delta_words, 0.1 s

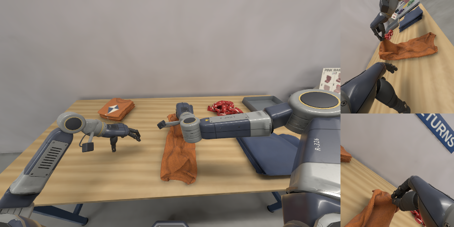R 48 400 457, -2 85 53, -3 -53 85, 0, tips 15 40 125, 24 50 126, 6 48 125, -10 43 56, -22 42 51. L -208 463 320, 6 100 4, -86 7 -50, 96, tips 15 12 123, 24 -106 124, 7 -107 125, -10 -40 66, -22 -39 60. Base. Head 0 40. Camera 1386, 0 65 76, 100 0 0

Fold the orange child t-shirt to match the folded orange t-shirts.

R tipaway 0t506542475i493478489m498481487r500500500l501499501 L right 0t501500500i500500500m500500500r500500501l501500500 B500500500
